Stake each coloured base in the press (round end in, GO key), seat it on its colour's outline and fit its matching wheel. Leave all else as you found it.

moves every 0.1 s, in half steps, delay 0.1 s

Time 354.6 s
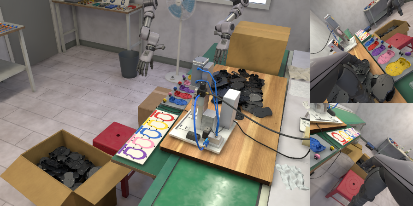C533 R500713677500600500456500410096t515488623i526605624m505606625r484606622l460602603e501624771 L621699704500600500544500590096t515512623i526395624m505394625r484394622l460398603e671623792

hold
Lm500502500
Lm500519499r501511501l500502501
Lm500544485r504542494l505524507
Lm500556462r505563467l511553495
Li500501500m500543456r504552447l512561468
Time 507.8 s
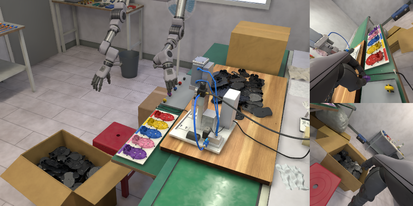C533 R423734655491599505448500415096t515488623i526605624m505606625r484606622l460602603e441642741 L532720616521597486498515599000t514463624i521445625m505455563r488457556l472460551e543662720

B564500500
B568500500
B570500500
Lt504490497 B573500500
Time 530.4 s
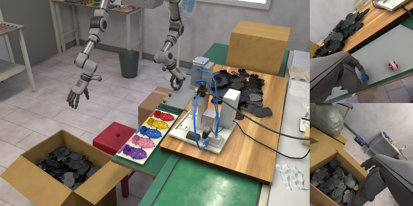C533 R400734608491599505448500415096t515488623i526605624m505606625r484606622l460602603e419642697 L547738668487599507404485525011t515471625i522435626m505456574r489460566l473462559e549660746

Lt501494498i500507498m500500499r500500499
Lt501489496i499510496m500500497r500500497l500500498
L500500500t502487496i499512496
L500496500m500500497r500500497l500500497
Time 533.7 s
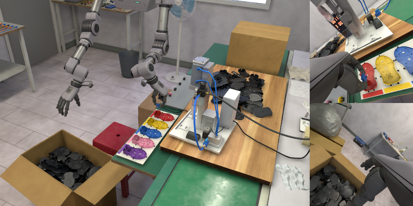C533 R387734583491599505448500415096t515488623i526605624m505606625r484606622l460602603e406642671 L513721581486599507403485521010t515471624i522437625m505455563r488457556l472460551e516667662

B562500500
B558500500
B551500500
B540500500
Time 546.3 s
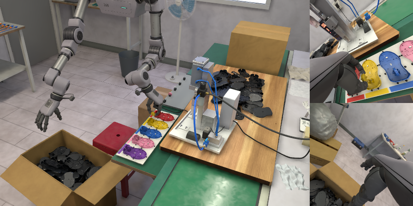C533 R373734553491599505448500415096t515488623i526605624m505606625r484606622l460602603e392642642 L509727572486599507404485522010t514471624i522437626m505455563r488457556l472460551e513670654

L500502500
hold
hold
hold
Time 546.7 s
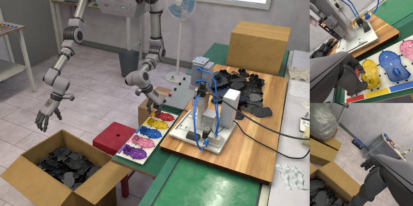C533 R373734553491599505448500415096t515488623i526605624m505606625r484606622l460602603e392642642 L509727572486599507404485522010t514471624i522437626m505455563r488457556l472460551e513670654

L500508500
L497518500499502499500
L496528502
L496534502
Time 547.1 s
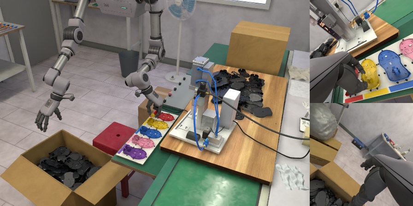C533 R373734553491599505448500415096t515488623i526605624m505606625r484606622l460602603e392642642 L509731572487599506404486523010t514471624i522437626m505455563r488457556l472460551e512670654

L497532500
L499526499
L500518500
L500510500
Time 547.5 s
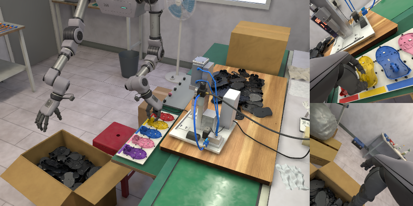C533 R373734553491599505448500415096t515488623i526605624m505606625r484606622l460602603e392642642 L509736572487599506404486523010t514471624i522437626m505455563r488457556l472460551e511670653

L500504500
hold
hold
hold
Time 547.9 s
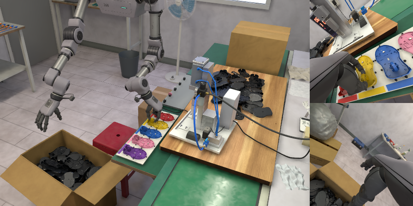C533 R373734553491599505448500415096t515488623i526605624m505606625r484606622l460602603e392642642 L508737572487599506404486523010t514471624i522437626m505455563r488457556l472460551e511670653

hold
Lt503489497i499511496l500499500
Lt502495499i500505499
Lt499500500i500499500l500501500
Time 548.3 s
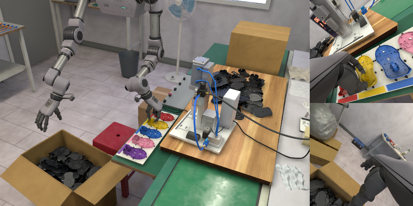C533 R373734553491599505448500415096t515488623i526605624m505606625r484606622l460602603e392642642 L508737572487599506404486523010t515471624i522437626m505455563r488457556l472460551e511670653

Lt500501500l500501500
Li500499500
Lt500501500
Lt500502500i500499500
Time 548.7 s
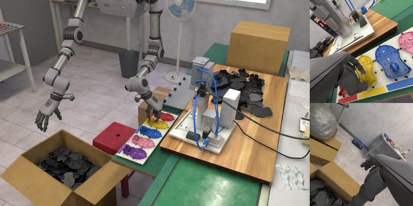C533 R373734553491599505448500415096t515488623i526605624m505606625r484606622l460602603e392642642 L509737572487599506404486523012t514473624i522435626m505455563r488457556l472461551e511670653

Lt500505500i500494500m500500501r500501501l500500501
Lt500506500m500501505r500502505l500501504
Li500496500m500502507r500503506
Lt500501500m500501508r500502507l500501505
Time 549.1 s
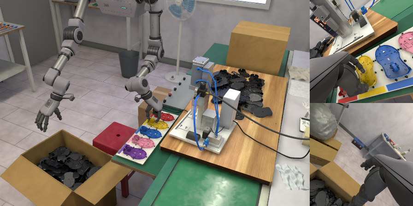C533 R373734553491599505448500415096t515488623i526605624m505606625r484606622l460602603e392642642 L509737572487599506404486523020t514478624i523430626m505457567r488459560l473462554e511670653

L500496500t501499500m500500506r500501505l500501505
L500490500m500499504r500500504
L501474501
L503452505t500499500r500500502
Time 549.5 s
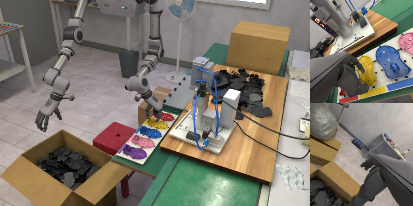C533 R373734553491599505448500415096t515488623i526605624m505606625r484606622l460602603e392642642 L509734572487599506404486523019t515477624i523430626m505456573r489460565l473463559e512670654

L511448526500502500500m500500501
L520462553
L528478579
L536490594
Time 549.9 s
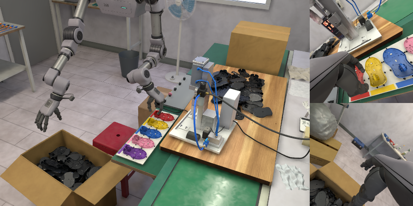C533 R373734553491599505448500415096t515488623i526605624m505606625r484606622l460602603e392642641 L512726582487599506404486524018t515477624i523430626m505456574r489460566l473463559e517669664

L539498600
L539500603501502501500
L538500604
L539498603
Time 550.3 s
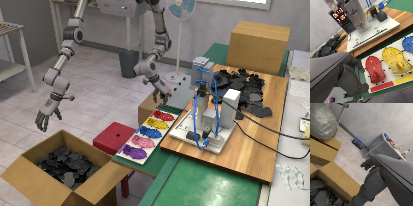C533 R373734553491599505448500415096t515488623i526605624m505606625r484606622l460602603e392642641 L521725604486599506404485524018t515477624i523430626m505456574r489460566l473463559e525662685

L538498601
L538498599500502500500
L539500600
L539500603
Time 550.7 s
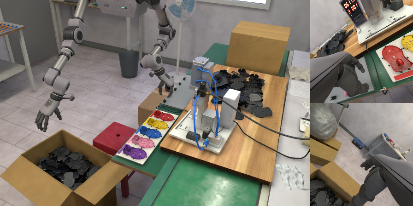C533 R373734553491599505448500415096t515488623i526605624m505606625r484606622l460602603e392642641 L529725626486599506404485525018t515477624i523430626m505456574r489460566l473463559e532649705

L536498597
L533500592
L528504574500502500500
L520508550
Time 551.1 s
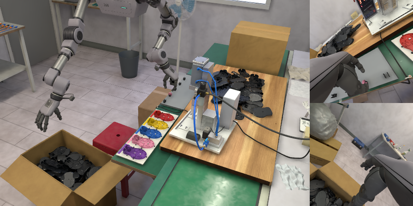C533 R373734553491599505448500415096t515488623i526605624m505606625r484606622l460602603e392642641 L536725645486599506404485526018t515477624i523430626m505456574r489460566l473463559e535634718

L510510522
L502512507
L500510500
L500506500
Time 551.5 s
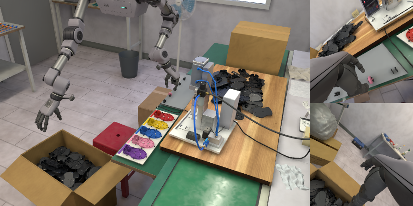C533 R373734553491599505448500415096t515488623i526605624m505606625r484606622l460602603e392642642 L537727648486599506405485526018t515477624i523430626m505456574r489460566l473463559e536633719

hold
hold
hold
L500526500
L501550499500498500500
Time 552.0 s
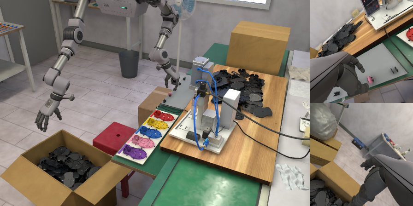C533 R373734553491599505448500415096t515488623i526605624m505606625r484606622l460602603e392642642 L537728648486599506405485526018t515477624i523430626m505456574r489460566l473463559e536634719

L501554499
L500542500
L500522500
L500508500
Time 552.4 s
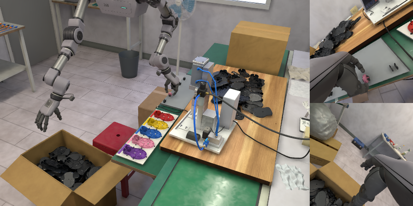C533 R373734553491599505448500415096t515488623i526605624m505606625r484606622l460602603e392642642 L538738648486599506404485525018t515477624i523430626m505456574r489460566l473463559e535638715

hold
hold
L500498500501500499500t500499500i500503500
L500496500t500496500i499506500
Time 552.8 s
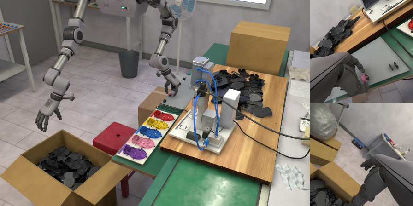C533 R373734553491599505448500415096t515488623i526605624m505606625r484606622l460602603e392642642 L538738648487599507404486525018t515477624i522431626m505456574r489460566l473463559e535638715

L499498499
L499502501t500496500i499506499
Lt500496500i499506499
Lt500501500i500502500
